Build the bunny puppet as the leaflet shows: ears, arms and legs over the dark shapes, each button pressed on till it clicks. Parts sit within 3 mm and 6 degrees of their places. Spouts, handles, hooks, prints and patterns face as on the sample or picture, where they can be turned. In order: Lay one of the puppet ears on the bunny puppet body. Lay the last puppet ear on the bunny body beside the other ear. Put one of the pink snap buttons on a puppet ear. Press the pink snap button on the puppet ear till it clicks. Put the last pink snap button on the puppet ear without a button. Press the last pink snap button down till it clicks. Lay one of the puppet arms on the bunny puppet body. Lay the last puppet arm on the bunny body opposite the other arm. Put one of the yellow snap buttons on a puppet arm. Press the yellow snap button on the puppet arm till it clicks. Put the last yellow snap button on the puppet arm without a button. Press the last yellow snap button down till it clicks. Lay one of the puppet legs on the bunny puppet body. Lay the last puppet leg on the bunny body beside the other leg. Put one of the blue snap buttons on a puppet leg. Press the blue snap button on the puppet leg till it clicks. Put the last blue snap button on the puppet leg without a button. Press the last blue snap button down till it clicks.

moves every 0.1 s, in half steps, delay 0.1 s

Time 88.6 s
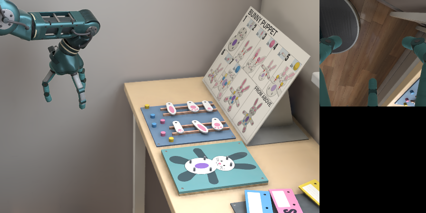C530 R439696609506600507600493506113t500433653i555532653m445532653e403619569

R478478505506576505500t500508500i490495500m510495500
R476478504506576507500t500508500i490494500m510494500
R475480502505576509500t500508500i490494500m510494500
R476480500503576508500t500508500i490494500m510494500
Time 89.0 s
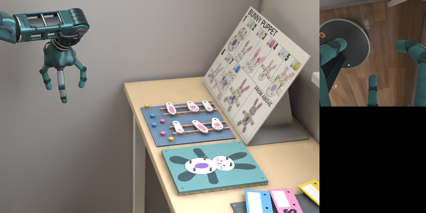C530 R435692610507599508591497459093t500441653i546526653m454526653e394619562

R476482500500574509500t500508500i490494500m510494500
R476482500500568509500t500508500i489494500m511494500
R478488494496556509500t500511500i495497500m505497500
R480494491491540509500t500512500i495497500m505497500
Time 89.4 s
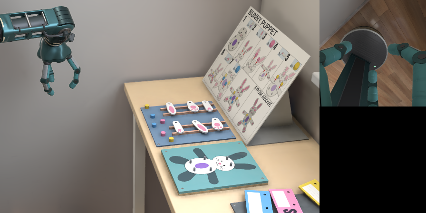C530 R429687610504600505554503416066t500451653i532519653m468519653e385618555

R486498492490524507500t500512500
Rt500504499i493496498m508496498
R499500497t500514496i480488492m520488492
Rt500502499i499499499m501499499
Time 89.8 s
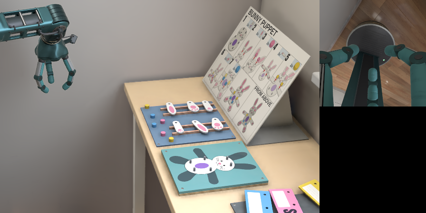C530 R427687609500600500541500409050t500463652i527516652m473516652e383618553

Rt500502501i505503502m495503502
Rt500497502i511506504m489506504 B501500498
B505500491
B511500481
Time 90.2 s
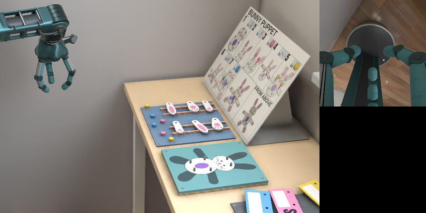C530 R427687609500600500541500409047t500467652i527515652m473515652e383618553

B517500471
B523499462
B528499454
B533498446
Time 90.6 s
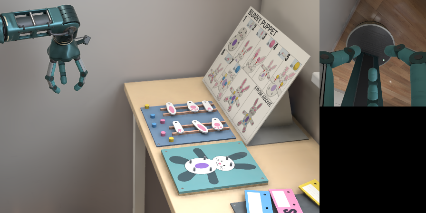C530 R438687608500600500533500406050t500467653i529517653m472516653e388618556

B536498440
B541497432
B544497427
R502500498 B547497423
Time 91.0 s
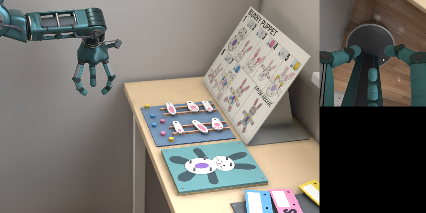C530 R461687604500600500515500401050t500467653i529517653m472516653e401618562

B549496420
B551496416
B552496414
B552496415
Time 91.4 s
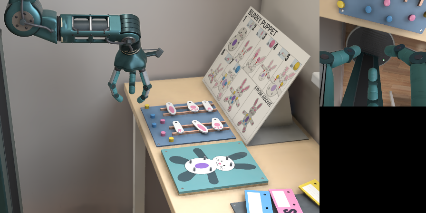C530 R489687593500600500492500400050t500467653i529517653m472516653e421618566

R500500498 B552495413
B550496416
B549496420
B547496424
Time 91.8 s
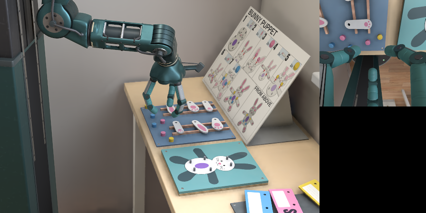C530 R515687575500600500468500405050t500467653i529517653m472516653e442618565

B544496427
B541497434
B537497441
B532498448
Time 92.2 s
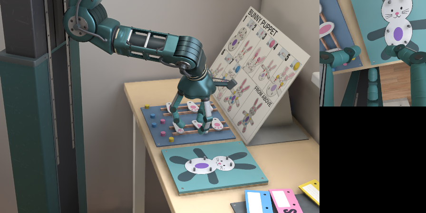C530 R533687555500600500449500414050t500467653i529517653m472516653e460618560

B527498455
B522498465
B517499472
B512499482
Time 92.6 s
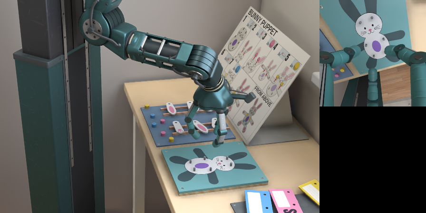C530 R541687541500600500439500421050t500467653i529517653m472516653e470618555

R500500503 B506499490
hold
hold
hold
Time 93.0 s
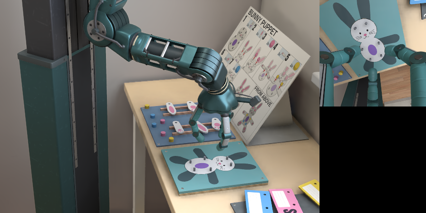C530 R543687539500600500437500422050t500467653i529517653m472516653e473618553

hold
hold
hold
hold
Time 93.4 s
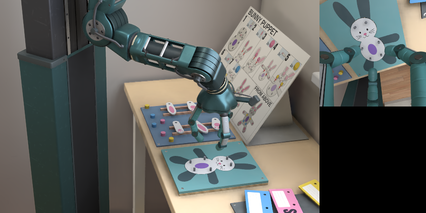C530 R542687539500600500437500422050t500467653i529517653m472516653e473618553

hold
R497504515
R498510532
R497520559
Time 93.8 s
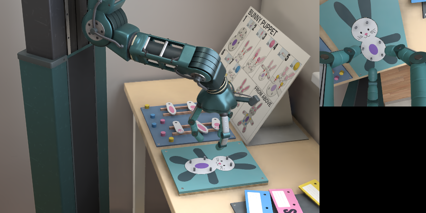C530 R542688540500600500437500422050t500467653i529517653m472516653e472618553

R496526581
R493532596
R493534603
R493536609
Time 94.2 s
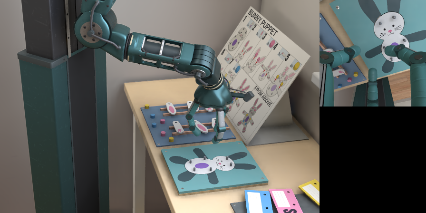C530 R541693557500600499437499422050t500467653i529517653m472516653e468617549

R494534607
R495530602
R496524593
R497520572
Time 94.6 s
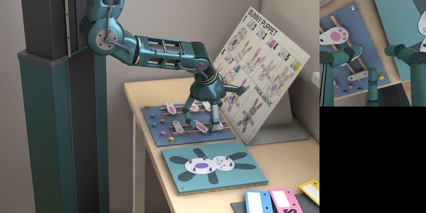C530 R540700578500600499437499422050t500467653i529517653m472516653e472618540

R496518549
R497512525
hold
hold
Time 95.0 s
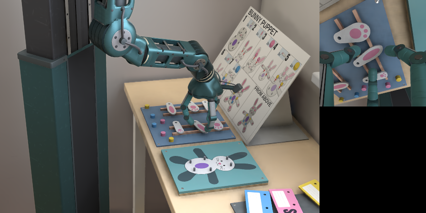C530 R539703587500600499437500422050t500467653i529517653m472516653e478618540

hold
R502508499
R502516499
R502520499
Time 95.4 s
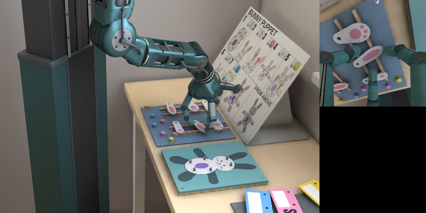C530 R540704587500600500437500422050t500467653i529517653m472516653e478618540

R500518500
R500512500
R500508500
hold
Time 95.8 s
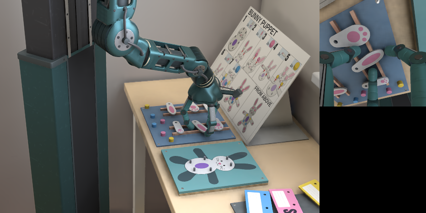C530 R540707587500600500437500422050t500467653i529517653m472516653e480619541

hold
hold
Rt500506500i495497500m505497500
Rt500511500i490494500m510494500
Rt500512500i489494500m511494500
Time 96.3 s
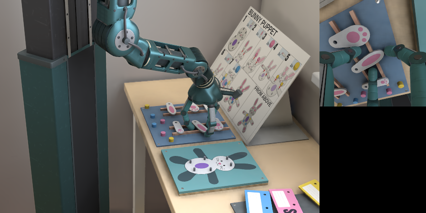C530 R540708587500600500437500422045t500469653i527516653m473515653e480619541

Rt500502499i498499499m502499499
Rt500504499i495497498m505497498
hold
R500492500t500505499
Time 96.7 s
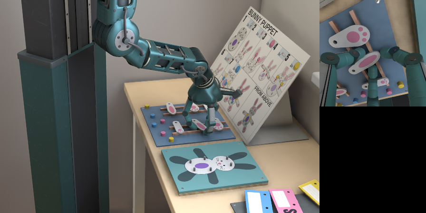C530 R540708587500600500437500422030t500476652i520512652m480512652e480619541

R500476500
R504466492500494500500m504498499
R512464477500486500500
R526472456500474500500
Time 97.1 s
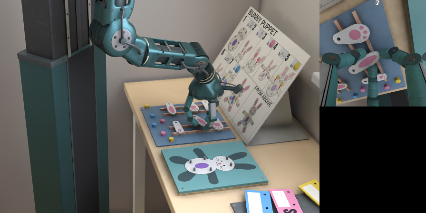C530 R540703586500600500439500421028t500477652i519511652m481511652e478618540

R541482436498460501500
R553490419498448501500
R561496407500438500500
R565498399502434499500
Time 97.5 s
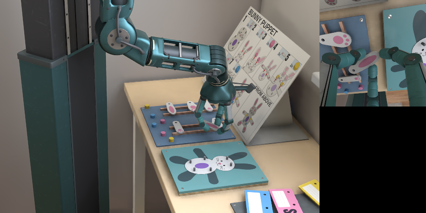C530 R549699572500600500465500406028t500477652i519511652m481511652e480619545

R565500396500434500500
R564504397497436500500
R560512403497438500500
R551514417498446501500
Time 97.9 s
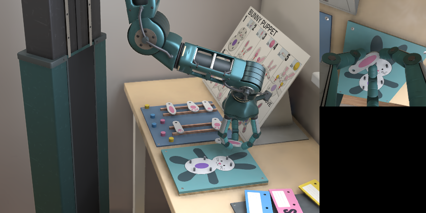C530 R562700551501600501510501400028t500477652i519511652m481511652e499618544

R538510441498462501500
R522506464497476500500
R509504485
hold
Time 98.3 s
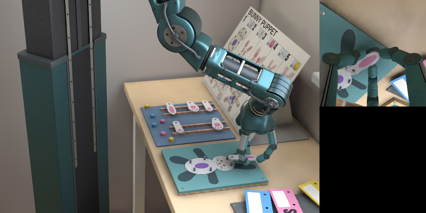C530 R568702541501600501533501406028t500477652i519511652m481511652e517614538

R500500500498500501500
hold
hold
R499508498
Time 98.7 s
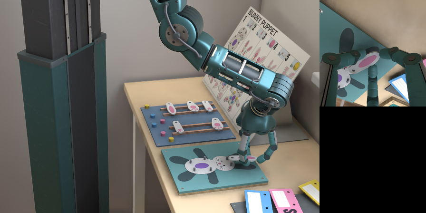C530 R569702540500600500534500406028t500477652i519511652m481511652e518613538

R496514498500502500500
R499516498
R500514500
R502510499
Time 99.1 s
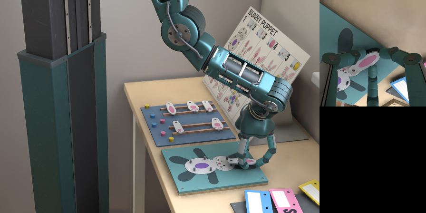C530 R568704540500600500533500406028t500477652i519511652m481511652e519613538

R500508500
hold
hold
hold
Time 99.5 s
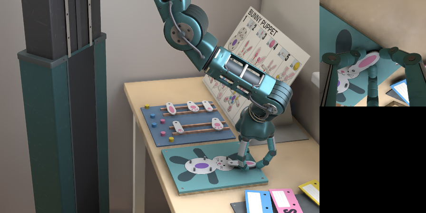C530 R568706540500600500533500406028t500477652i519511652m481511652e521612537

Rt500502499i499499499m502499499
Rt500501500i499500500m501500500
Rt500499500i501501500m499501500
Rt500498500i502501500m498501500
Rt500497500i502501500m498501500
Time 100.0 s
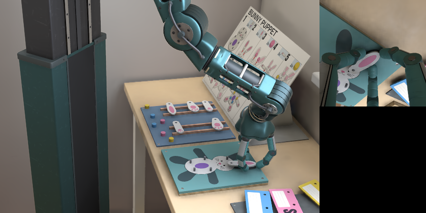C530 R568706540500600500533500406030t500476653i520511652m480512653e521612537

Rt500498500
Rm498501500
Ri501501500
R500496500
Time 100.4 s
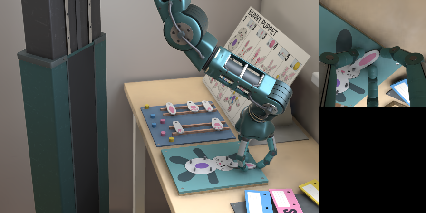C530 R568706540500600500533500406034t500474653i521512652m478513653e521612537

R500488500
R500482500
R500478500
R500482500
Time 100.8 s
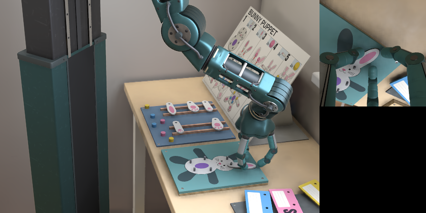C530 R568704540500600500533500406036t500474653i522513652m477513653e519613538

R500490500
hold
hold
hold
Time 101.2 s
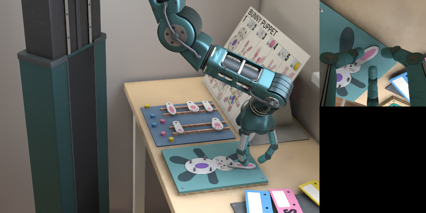C530 R568701540500600500533500406036t500474653i522513652m477513653e517613538

R490494513500494500500m501500500
R478488530500488500500
R462488551500482500500
R448492570500476500500
R437496584500470500500
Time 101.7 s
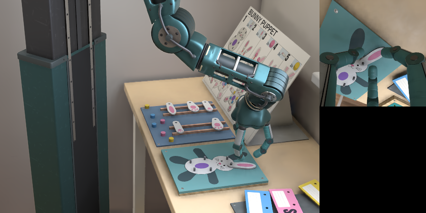C530 R565700545500600500540500408035t500474653i522513652m478513652e512615541

R435500591500466500500
R433500592500466500500
R435500594501466502500
R433500592503466500500
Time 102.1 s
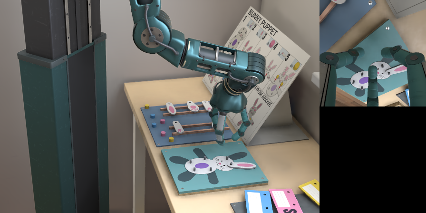C530 R551699563500600499560499420035t500474653i522513652m478513652e500618547

R433500592503464500500
R433502592501466502500
R435500594501466502500
R435500594503466500500
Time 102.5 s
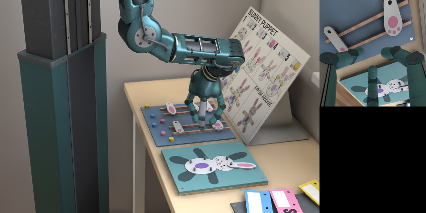C530 R538699583500600499578499437035t500474653i522513652m478513652e494619549

R435502594503466500500
R438510589501468502500
R446516582501470502500
R459518564501478502500
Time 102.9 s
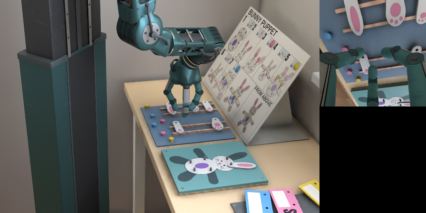C530 R524700601500600499590499457035t500474653i522513652m478513652e494619552

R473514543503486500500
R486508521503492500500
hold
hold
